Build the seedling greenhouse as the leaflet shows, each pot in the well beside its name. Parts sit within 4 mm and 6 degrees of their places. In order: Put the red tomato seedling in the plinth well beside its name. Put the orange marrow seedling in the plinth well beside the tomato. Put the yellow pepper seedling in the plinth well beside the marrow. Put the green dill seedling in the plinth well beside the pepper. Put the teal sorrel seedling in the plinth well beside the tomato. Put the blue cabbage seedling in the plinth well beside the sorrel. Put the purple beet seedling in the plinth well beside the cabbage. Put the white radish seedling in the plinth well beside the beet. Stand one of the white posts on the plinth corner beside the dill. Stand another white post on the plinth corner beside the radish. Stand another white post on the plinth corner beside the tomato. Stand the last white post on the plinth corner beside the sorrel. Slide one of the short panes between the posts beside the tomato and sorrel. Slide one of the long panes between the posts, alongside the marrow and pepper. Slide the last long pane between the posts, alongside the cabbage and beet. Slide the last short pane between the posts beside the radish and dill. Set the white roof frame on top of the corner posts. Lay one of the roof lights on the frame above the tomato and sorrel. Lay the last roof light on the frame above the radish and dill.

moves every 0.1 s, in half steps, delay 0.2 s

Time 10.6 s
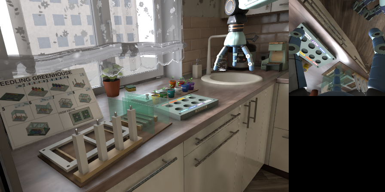C516 R595534476500600501455500411142t500418647i571541647m429541647e620468393

hold
R500492500
R498478500e500478500
R498464502e502456500
R496460503e502446500
R496476502e502460500
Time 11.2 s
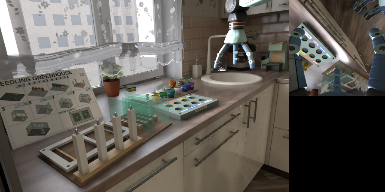C516 R596530475500600501455501411142t500418647i571541647m429541647e620467393

R502494498
hold
hold
hold
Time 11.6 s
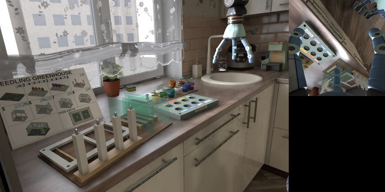C516 R595526476500600500455500411142t500418647i571541647m429541647e620459393

hold
hold
B501499499
B501496498
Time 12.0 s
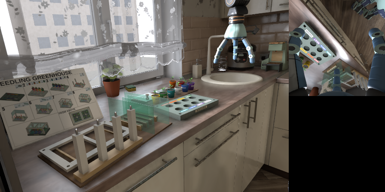C516 R595526476500600501455500411142t500418647i571541647m429541647e620459393

B502493497
B503490496
B505487495
B506485494
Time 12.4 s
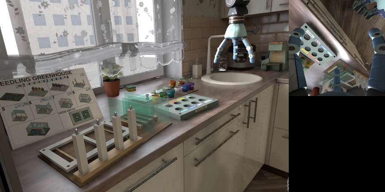C516 R596526478500600501454501411142t500418647i571541647m429541647e621459395

B506482492
B506480491
B508477490
B509475490
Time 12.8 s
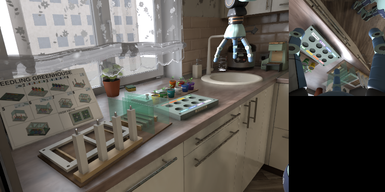C516 R599526486500600501452501412142t500418647i571541647m429541647e622459402

B509473489
B509471488
B510469486
B511467486
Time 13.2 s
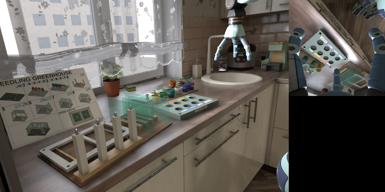C516 R605526499500600501450500414142t500418647i571541647m429541647e624459413

B512465485
B512464485
B512463484
B513462484
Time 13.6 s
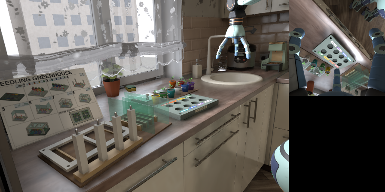C516 R612526515500600501446500416142t500418647i571541647m429541647e628459428

B513461483
B513461483
B513461483
B513460483
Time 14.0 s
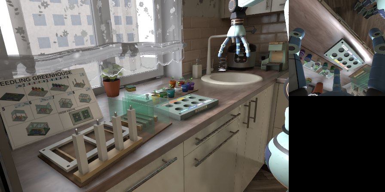C516 R622526533500600501442500419142t500418647i571541647m429541647e633459445

B513460483
B513461483
B513461483
B513462484
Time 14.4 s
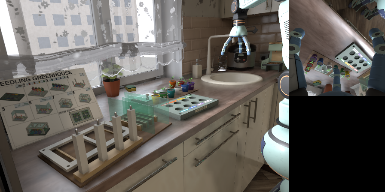C516 R633526551500600501438500422142t500418647i571541647m429541647e640459463

B512462484
B512463485
B512465485
B512466485
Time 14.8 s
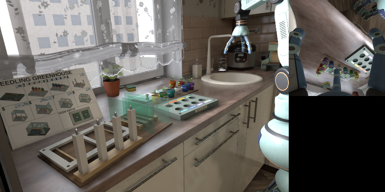C516 R645526569500600501434500425142t500418647i571541647m429541647e647459480

B510468486
B510469487
B510471488
B509473489
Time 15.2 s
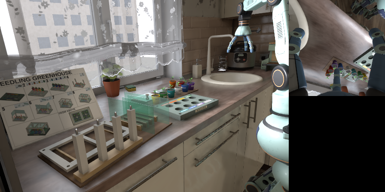C516 R655526583500600501431500428142t500418647i571541647m429541647e654459495

B508475489
B508478490
B507481492
B506483493
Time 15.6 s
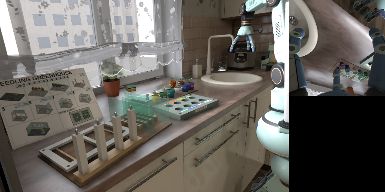C516 R664526594500600501428500430142t500418647i571541647m429541647e660459506

B505485494
B504488495
B503491496
B502494497
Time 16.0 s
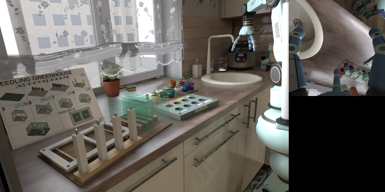C516 R670526601500600501427500432142t500418647i571541647m429541647e664459514

B501497498
hold
hold
R471506503t500504500i496498500m504498500
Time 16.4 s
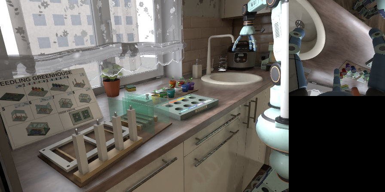C516 R672526603500600500426500433142t500418647i571541647m429541647e666459516

R441514509500498500500t500512500i490494500m510494500
R418522514500496500500i490494500m510494500
R408526515500496500500t500510499i491495499m509495499
R404530515500496500500t500506500i491495500m509495500
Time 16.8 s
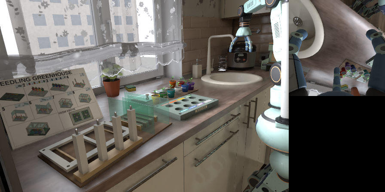C516 R663528604500600500427501432131t500426647i564537647m436537647e665459517

R404530513500496502500t500505500i490495500m510495500
R404530513t500505500i490494500m510494500
R404530515500496502500t500507500i490494500m510494500
R401532516t500508500i490494500m510494500
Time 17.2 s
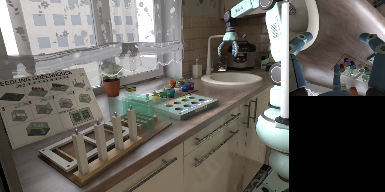C516 R642534607501600500429501430108t500435647i552530647m448530647e661461522

R401532516502496502500t500508500i490494500m510494500
R402532514t500508500i490494500m510494500
R402532512500496502500t500508500i496498500m504498500
R402532514t500509500i496498500m504498500
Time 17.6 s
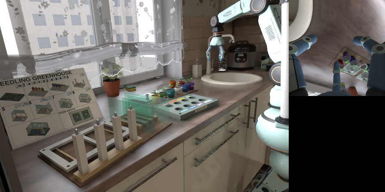C516 R621541610501600500431501428083t500445647i540523647m460523647e654465530

R406530515500496500500t500511500
R404532515t500503500i494496499m506496499
R404532515502496502500t500512498i481489495m519489495
R406532515502496502500t500505499i495497499m506497499
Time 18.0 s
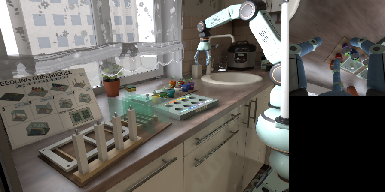C516 R599548613501600500433501426068t500456647i536521647m464521647e644472538

R406532515500496502500t500502500i505503501m495503501
R406534515
R408534513502498502500
R422530511502496502500
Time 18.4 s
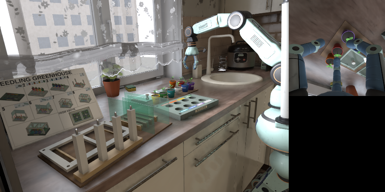C516 R578555616501600500435500424057t500461646i530518646m470518646e631483547

R445522507
R471512505
hold
hold
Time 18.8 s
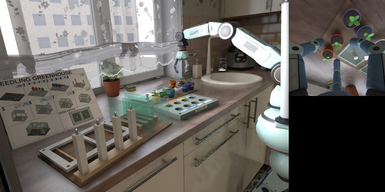C516 R563560618500600500436500423064t500460646i535520647m466520647e621496552

R502500500500500500500
hold
R498502502
R490516503
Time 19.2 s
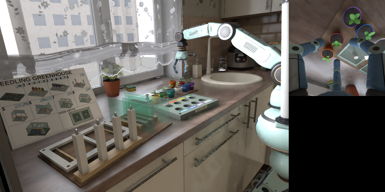C516 R563560618500600500436500423064t500460646i535520647m465520647e620497553

R484532502
R488546501
R496552500
R500556500
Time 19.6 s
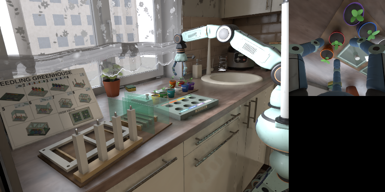C516 R561565618500600500436500423064t500460646i535520647m465520647e618499554

R502552500
R500544500
R500534500
R500518500
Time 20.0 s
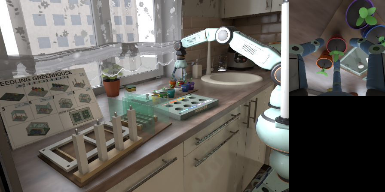C516 R560577618500600500436500423064t500460646i535520647m465520647e618501555

hold
hold
Rt500505500i496498500m504497500
hold
Rt500505500i496498500m504497500
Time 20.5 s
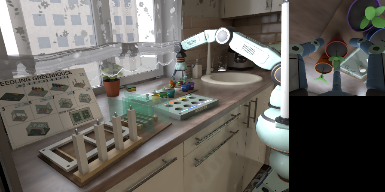C516 R560580618500600500436500423064t500460646i535520647m465520647e617502555

Rt500505500i496497500m504498500
Rt500505500i496497500m504498500
Rt500501500i499499500m502500500
Rt500508497i489494496m512493496
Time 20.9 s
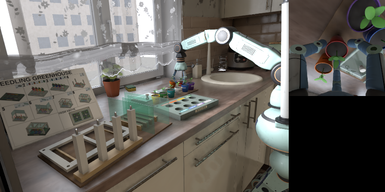C516 R560580618500600500436500423052t500467646i530517647m470517647e617502555

Rt500519493i476487489m524486489
R500498500t500525489i469483483m531481483
R500480500t500523490i472484485m529483484
R498458498t500520492i475486488m526484487
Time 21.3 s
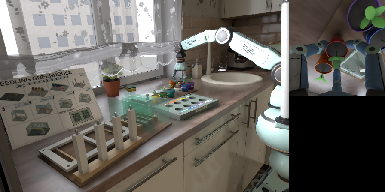C516 R560580618500600500436500423045t500470646i526515645m473516646e617502555

R494434483500496500500t500518493i478487489m524485488
R488416466500492500500t500517493i479488490m523486489
R483408454500488500500t500516494i480488491m522486490
R481412443500486500500m521487490
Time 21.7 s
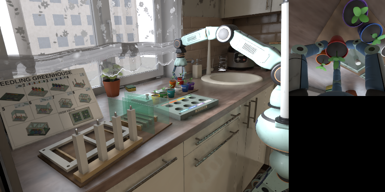C516 R560569616500600500438500422045t500470646i526515645m473516646e618499553

R476428431498484500500
R470448416498482500500i481489491
R465472405500478500500
R466490401500476500500
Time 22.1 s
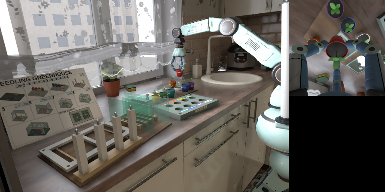C516 R555552602500600500447500415045t500470646i526515645m473516646e619490545

R466500399498476500500
R466500399498476500500
R464498399500476500500
R464500399500478500500
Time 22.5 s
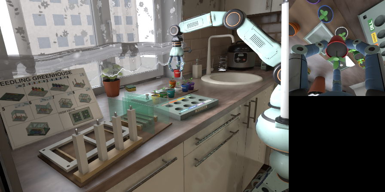C516 R548550580500600500463500407045t500470646i526515645m473516646e619482533

R466502397498478500500
R466502399498476500500
R466510401498476500500
R466522401498478500500t500516494i481489492m520486490
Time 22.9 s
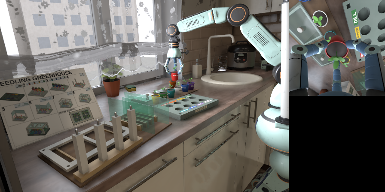C516 R540550558500600500480501402045t500470646i526515645m473516646e618478523

R466530401500478500500
R467532403500478500500
R468536401498478502500
R467538403498478502500
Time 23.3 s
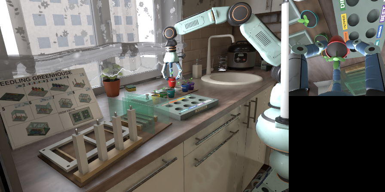C516 R533555536501600501497501400045t500470646i526515645m473515646e615478515

R469540408500478500500
R470544416500480500500
R480548445498486500500
R493548475
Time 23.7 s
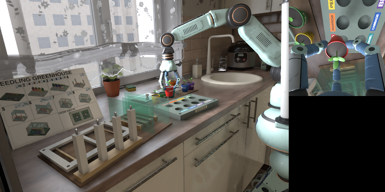C516 R526564516500600501513501401045t500470646i526515645m473515646e610480508

R500530496
R500510500500500502500
hold
Ri482488492
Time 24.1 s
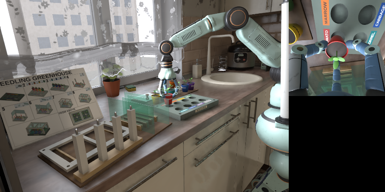C516 R524572510501600500518500402045t500470646i526515645m473515646e606483505

R502500502
R504510500
R508518497502500500500
R506522497
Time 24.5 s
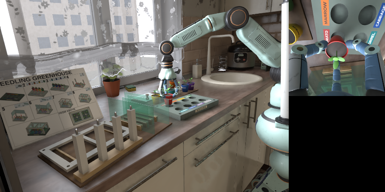C516 R524573510500600500518500402045t500470646i526515645m473515646e606483505

R502522498
R500524500
R500520500
R500512500
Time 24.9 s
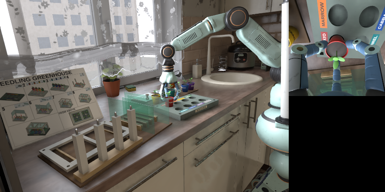C516 R525577510500600501518501402045t500470646i526514645m473515646e606484505

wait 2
R500502500t500509497i490494496m511493496
Rt500501500i499500500m501500500
Rt500498500i502501500m498501500
Rt500496500i503502500m497502500
Rt500493500i506504500m494503500
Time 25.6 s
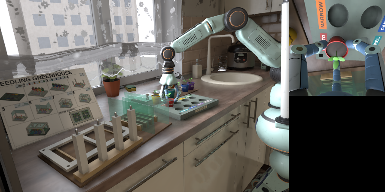C516 R525579510500600501518501402047t500468646i527515646m472516646e605484505

Rt500493500i506504500m494503500
Ri505503501
Rt500498501
R500490500
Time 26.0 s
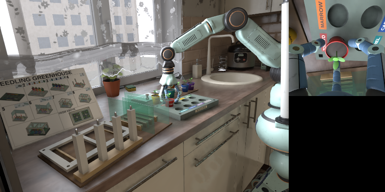C516 R525580510500600501518501402061t500461646i533519646m467519646e605484505

R500472500
R500460500
R500456500m500500501
R500448502
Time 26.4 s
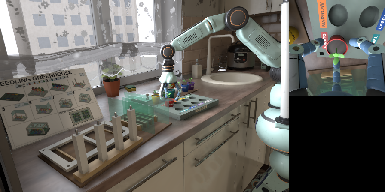C516 R525576510500600501518501402064t500460647i535520647m465520646e606484505

R499436506
R505442529502504500500
R512466568502510502500
R517484597502514502500
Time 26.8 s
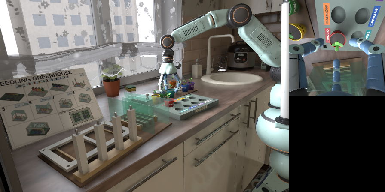C516 R525563511500600501518501402064t500460647i535520647m465520647e609481505

R520492605502516502500
R520498605504516502500
R521500607504516502500
R520500605504516502500
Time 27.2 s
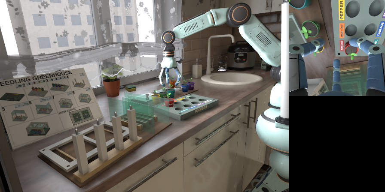C516 R529560532498600503507503400064t500460647i535520647m465520647e612479511

R519500607503516504500
R520500605503516504500
R520498603502516502500
R520498605502516502500
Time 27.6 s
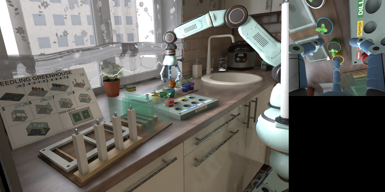C516 R533560555496600505495504400064t500460647i535520647m465520647e614480520

R520500605503516504500
R519500607503516504500
R520500605503516504500
R520502605503516504500
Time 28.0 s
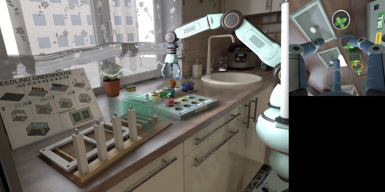C516 R537560578494600506482505402064t500460647i535520647m465520647e615484529

R519502607503516504500
R520504605502516504500
R520506605502516504500
R520506603503514504500
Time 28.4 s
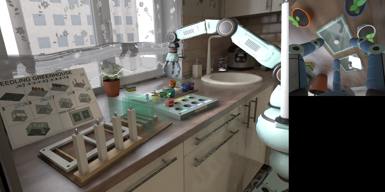C516 R541560602492599509470506405064t500460647i535520647m465520647e614491541

R518506599503514504500
R516514586502514502500
R511530562502510502500
R506534535
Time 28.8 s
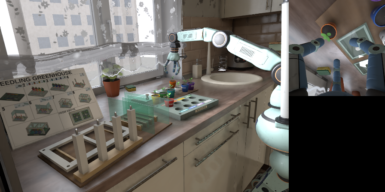C516 R545561623490599510460506409064t500460647i535520647m465520647e612507554

R503516512
R500506502500502500500
hold
hold
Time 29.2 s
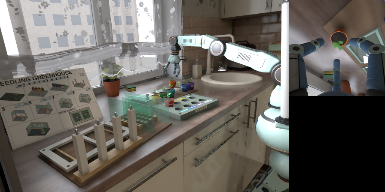C516 R547566630490599511457506410064t500460647i535520647m465520647e611519560

hold
R498516500500506502500
R496534500500512502500
R498548500500510500500
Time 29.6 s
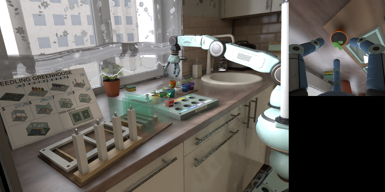C516 R547566630490599511456505411064t500460647i535520647m465520647e611520561

R500556500500504500500
R500550500
R500538500
R500522500
